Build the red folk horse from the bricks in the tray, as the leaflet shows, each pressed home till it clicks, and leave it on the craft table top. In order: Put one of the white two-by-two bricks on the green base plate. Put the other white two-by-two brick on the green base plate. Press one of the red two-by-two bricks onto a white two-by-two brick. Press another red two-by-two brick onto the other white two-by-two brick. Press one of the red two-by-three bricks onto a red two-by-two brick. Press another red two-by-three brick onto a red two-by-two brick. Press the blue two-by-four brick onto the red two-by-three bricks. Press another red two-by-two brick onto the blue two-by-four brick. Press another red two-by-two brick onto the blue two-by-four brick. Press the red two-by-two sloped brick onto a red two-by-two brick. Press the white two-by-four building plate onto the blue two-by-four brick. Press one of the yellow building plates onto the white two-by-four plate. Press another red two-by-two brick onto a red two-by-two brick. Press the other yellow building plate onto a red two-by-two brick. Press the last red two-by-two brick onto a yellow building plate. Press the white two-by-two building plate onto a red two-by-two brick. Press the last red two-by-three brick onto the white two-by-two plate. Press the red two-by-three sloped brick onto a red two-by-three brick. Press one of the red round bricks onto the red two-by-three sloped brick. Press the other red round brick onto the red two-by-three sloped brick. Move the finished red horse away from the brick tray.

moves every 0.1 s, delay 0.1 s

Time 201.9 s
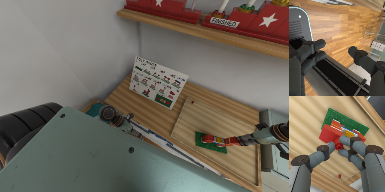C557 R622629270500600500403500476004t500489645i512512647m488509646e628579191 L493649276563568463562427470039t500529646i512472647m488472647e413615232

hold
hold
R500501500499500501500
R500503500498500502500
R499503500
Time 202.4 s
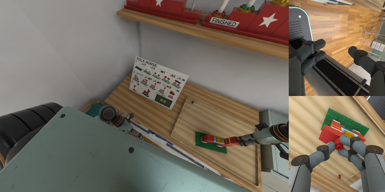C557 R623629270499600499403499477004t500489645i512512647m488509646e627582193 L493649276563568463562427470039t500529646i512472647m488472647e413615232

R499503500
R499503499
R498502499
R499501499
hold
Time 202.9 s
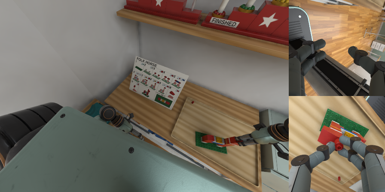C557 R622631270498600498403498477004t500489645i512512647m488509646e626585193 L493649276563568463562427470039t500529646i512472647m488472647e413615232

hold
hold
R499501500
R499503500
R499504500
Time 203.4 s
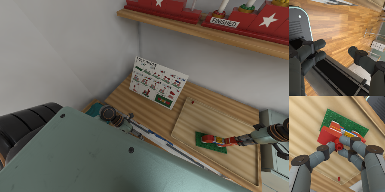C557 R623632270498600498403498477004t500490645i512512647m488509646e625585193 L493649276563568463562427470039t500529646i512472647m488472647e413615232

R499504499
hold
hold
R500501500t500507497i500492497m500496499
R500500500t500502499i500497499m500499499
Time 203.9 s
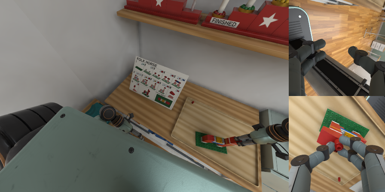C557 R623632270498600498403498477004t500489645i512512647m488509646e625586193 L493649276563568463562427470039t500529646i512472647m488472647e413615232

R499500499t500499500i500501500m500501500
Rt500498500i500502500m500502500
Rt500497500i500503500m500503500
R499498500t500496500i500504500m500505500
R499490500t500492500i500508499m500510500
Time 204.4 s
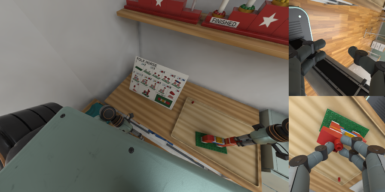C557 R622632270498600498403498477011t500486645i512516647m488512646e625586193 L493649276563568463562427470039t500529646i512472647m488472647e413615232

R499482499i500506499m500510500
R500482499i500503500m500506501
R499486500
R499492500
Ri500499500m500499500
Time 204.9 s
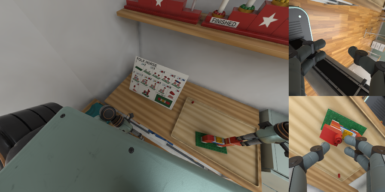C557 R622625270498600498403498477025t500479645i512521647m488521647e628579193 L493649276563568463562427470039t500529646i512472647m488472647e413615232

hold
hold
B498497505
B493487519
B487475536
B484468546
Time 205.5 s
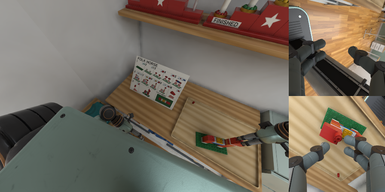C557 R623625270498600498403498477024t500479645i512520647m488520647e632578192 L493649276563568462561427471039t500529646i512472647m488472647e415615227

B485471542
R502500497500500500500 B490481527
hold
hold
hold
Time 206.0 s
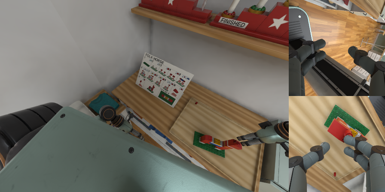C557 R622625271498600498403498477024t500479645i512520647m488520647e626580195 L492649277563569463562427470039t500529646i512472647m488472647e410615234

hold
hold
hold
hold
hold
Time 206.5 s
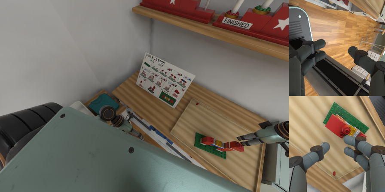C557 R622625270498600498403498477024t500479645i512520647m488520647e628579194 L493649276563568463562427470039t500529646i512472647m488472647e412615232

hold
hold
R515503510500504500500
R530508520500507500500
R537512527500509500500
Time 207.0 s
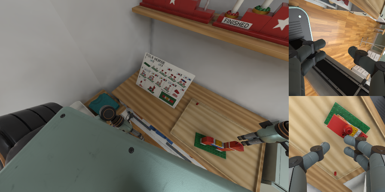C557 R627626273498600498402498481024t500479645i512520647m488520647e625591200 L493649276563568463562427470039t500529646i512472647m488472647e413615232

R542514532500511499500
R545515536501512499500
R545516539500513498500
R542517539500514498500
R537518541500516498500
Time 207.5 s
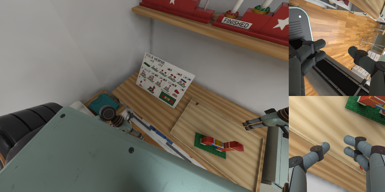C557 R650635292497600499400497502024t500479645i512520647m488520647e616602230 L493649276563568463562427470039t500529646i512472647m488472647e413615232

R530518541500516498500
R520520542500517498500
R510521542501518498500
R496522542501519498500
R484523542500519498500
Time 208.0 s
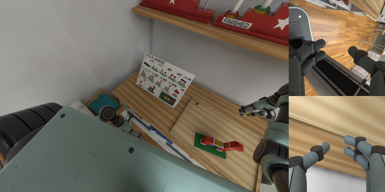C557 R662646315497600499406498534024t500479645i512520647m488520647e610593257 L493649276563568463562427470039t500529646i512472647m488472647e412615231

R471522539500519498500
R459521535501518498500
R451520530501517498500
R447518525500515499500
R445516522500513500500
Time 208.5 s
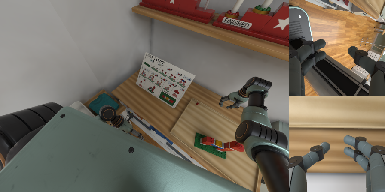C557 R642659334500600500422500563024t500479645i512520647m488520647e597595269 L493649276563568463562427470039t500529646i512472647m488472647e413615231

R444515520501513500500
R448513516500511500500
R457510513500509500500
R468506510500507500500
R477505506500505500500
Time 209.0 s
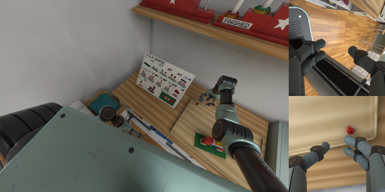C557 R615666344500600500437500578024t500479645i512520647m488520647e582601272 L493649276563568463562427470039t500529646i512472647m488472647e413615231

R488503502
R495500500
hold
hold
hold
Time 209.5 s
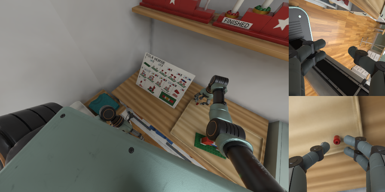C557 R610667346500600499440500580024t500479645i512520647m488520647e580601272 L493649276563568463562427470039t500529646i512472647m488472647e413615231

hold
R501499499
hold
R501499498
hold
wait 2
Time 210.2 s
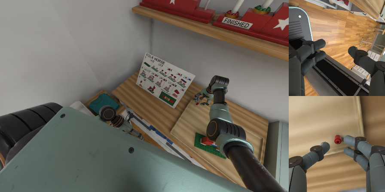C557 R611667345500600500440500580024t500479645i512520647m488520647e581601272 L493649276563568463562427470039t500529646i512472647m488472647e413615231

R500503500
R500508500501501500500
R500512500
R500513499
R500511499
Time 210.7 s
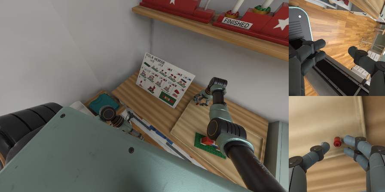C557 R611672346500600500440500580024t500479645i512520647m488520647e581600273 L493649276563568463562427470039t500529646i512472647m488472647e413615231

R499508499
R499503499
R500500499
hold
hold
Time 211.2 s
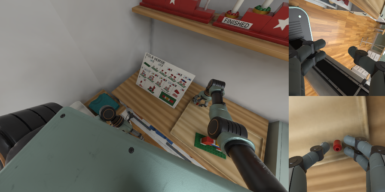C557 R611675346500600500440500580024t500479645i512520647m488520647e581600274 L493649276563568463562427470039t500529646i512472647m488472647e413615231

Rt500504500i500496500m500495500
Rt500505500i500495500m500494500
Rt500505500i500495500m500494500
Rt500505500i500495500m500494500
Rt500505500i500495500m500494500
Rt500505500i500495500m500494500
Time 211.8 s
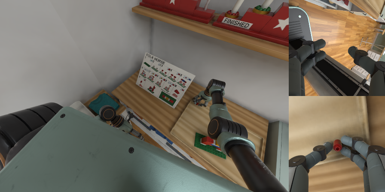C557 R611675346500600500440500580011t500485645i512514647m488513647e581600274 L493649276563568463562427470039t500529646i512472647m488472647e413615231

Rt500499500i500495500m500499499
Rt500499500i500495500
Rt500503499i500499500m500497499
Rt500508498i500498499m500494499
Rt500510497i500497498m500493498
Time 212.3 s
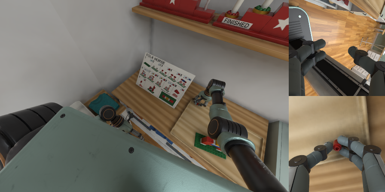C557 R611675346500600500440500580007t500486646i512510647m488511647e581600274 L493649276563568463562427470039t500529646i512472647m488472647e413615231

Ri500495498
Ri500494497m500492497
hold
hold
Rt500508497i500495498
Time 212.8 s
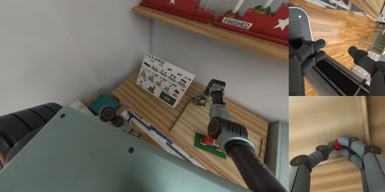C557 R611675346500600500440500580005t500488646i512509646m488511647e581600274 L493649276563568463562427470039t500529646i512472647m488472647e413615231

hold
Rm500491497
Rt500509496
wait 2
Rt500504498i500497499m500495498
Rt500499500i500499500m500499500
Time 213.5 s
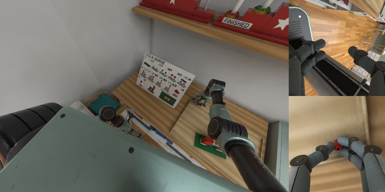C557 R611675346500600500440500580005t500488646i512509646m488510647e581600274 L493649276563568463562427470039t500529646i512472647m488472647e413615231

Rt500498500i500502500m500501500
Rt500498500i500503500m500503500
R500499499t500497500i500504500m500504500
Rt500495500i500506500m500507500
Rt500497500m500505499
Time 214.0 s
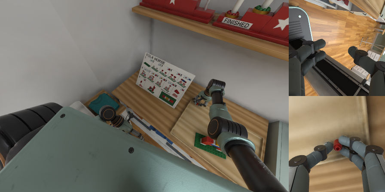C557 R611675346500600500440500580012t500484646i512513647m488514648e581600274 L493649276563568463562427470039t500529646i512472647m488472647e413615231

Rm500503499
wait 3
Rm500499500
hold
R499499498
hold
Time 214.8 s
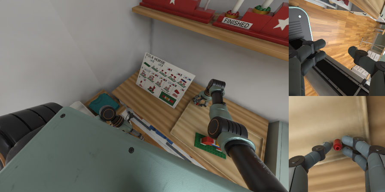C557 R611675346500600500440500580018t500482646i512517647m488517647e581600273 L493649276563568463562427470039t500529646i512472647m488472647e413615231

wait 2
Rt500506500i500495500m500495500
hold
Rt500506500i500495500m500495500
Rt500506500i500495500m500495500
Rt500501500i500495500m500499500
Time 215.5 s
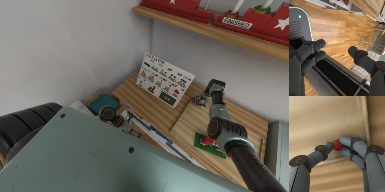C557 R611675345500600500440500580008t500487646i512512647m488513647e581600273 L493649276563568463562427470039t500529646i512472647m488472647e413615231

Rt500500499i500498500
Rt500506497i500498498m500495498
Rt500510496i500496498m500493497
Ri500496498
hold
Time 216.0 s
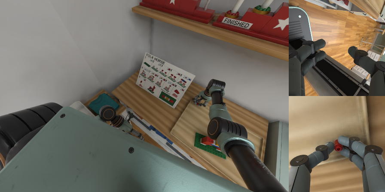C557 R611675345500600500440500580005t500489646i512510646m488512647e581600273 L493649276563568463562427470039t500529646i512472647m488472647e413615231

Ri500495498m500493497
hold
hold
R499496499t500508497m500492497 L500497499
R499490499e500490501 L500491499e501492501
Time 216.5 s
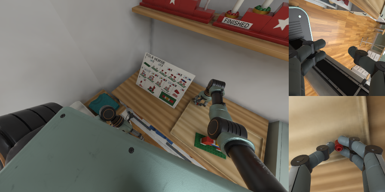C557 R611675345500600500440500580005t500489645i512510646m488512647e581600273 L493649276563568463562427470039t500529646i512472647m488472647e413615231

R500484499e500482502 L500485499e501485500
R500484499i500494498e501480502 L499484499e501483500
R500490498t500509497e500488501 L499490499e501490500
Rt500509496 L500496499
Rm500491497
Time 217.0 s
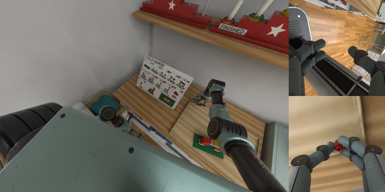C557 R611675346500600500440500580005t500489646i512510646m488512647e581600273 L493649276563568463562427470039t500529646i512472647m488472647e413615231

hold
hold
hold
R517489484500512500500
R535480469500526500500
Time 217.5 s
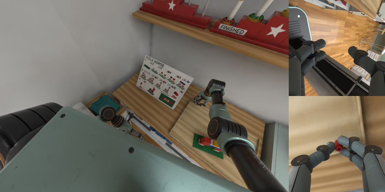C557 R614673343500600500446500584005t500489645i512510646m488512647e583602271 L493649276563568463562427470039t500529646i512472647m488472647e413615231

R541476462500532500500t500509496i500493497m500490496
R540475460500533500500
R536474459500534500500
R530474458499535500500
R524473456499536500500
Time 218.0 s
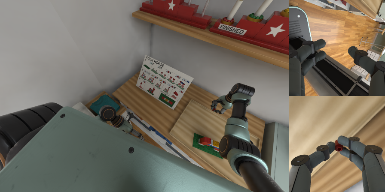C557 R634660322501600500507500600004t500489645i512510646m488512647e594610253 L493649276563568463562427470039t500529646i512472647m488472647e413615231

R516473456500535500500
R507472454500536501500
R499473453500536501500
R491474453499536500500
R483474453499535500500
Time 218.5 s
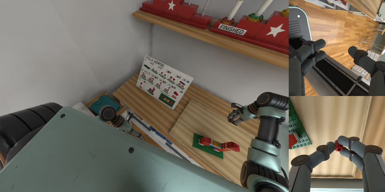C557 R637646297501600500567499574004t500489645i512510646m488512647e606612228 L493649276563568463562427470039t500529646i512472647m488472647e413615231

R477475454500534501500
R475477457500532501500
R474480461500529501500
R476486467500524501500
R479492474500519501500
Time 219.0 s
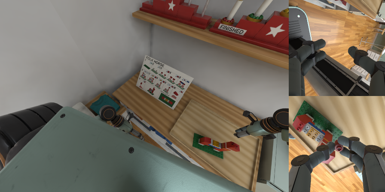C557 R624635275501600500596499527004t500489645i512510646m488512647e619598199 L493649276563568463562427470039t500529646i512472647m488472647e413615232

R484496482500514501500
R490499489500509501500
R496503496
R499503500500501501500
hold
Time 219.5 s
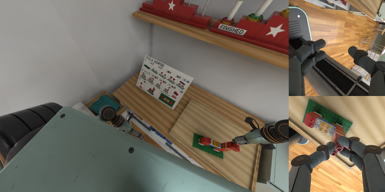C557 R620635270500600500599500513004t500489645i512510646m488512647e623588192 L493649276563568463562427470039t500529646i512472647m488472647e413615232

hold
hold
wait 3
R498500500
hold
hold
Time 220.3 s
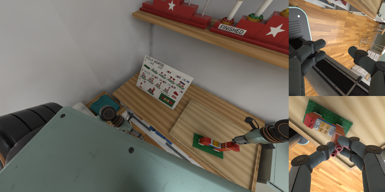C557 R619635270500600500599500513004t500489645i512510646m488512647e623589192 L493649276563568463562427470039t500529646i512472647m488472647e413615232

R498500498500500498500
R497501497499500497500
R497501496
R498500496500500499500
R498501497
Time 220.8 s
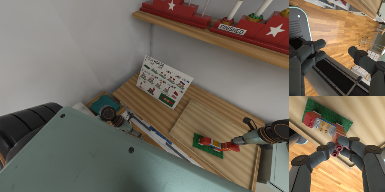C557 R619636269502600499599498513004t500489645i512510646m488512647e623589191 L493649276563568463562427470039t500529646i512472647m488472647e413615232

R499501499
R499502499
R499502499
hold
hold
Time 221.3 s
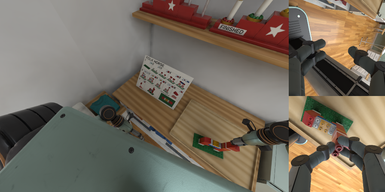C557 R619637268503600499599498513004t500489645i512510646m488512647e622590191 L493649276563568463562427470039t500529646i512472647m488472647e413615232

hold
R500498499
R500497499499500499500
hold
R499499500
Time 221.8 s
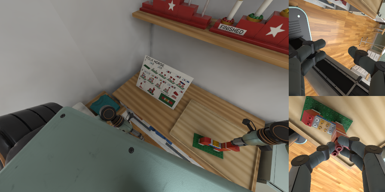C557 R619637268503600498599497513004t500489645i512510646m488512647e622591191 L493649276563568463562427470039t500529646i512472647m488472647e413615232

R499501499
R499502499
hold
R499500500
hold
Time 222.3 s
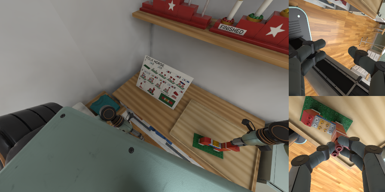C557 R619638268503600498599497513004t500489645i512509646m488512647e621591191 L493649276563568463562427470039t500529646i512472647m488472647e413615232

hold
R499501499
R499503499
R499504500
R499504500
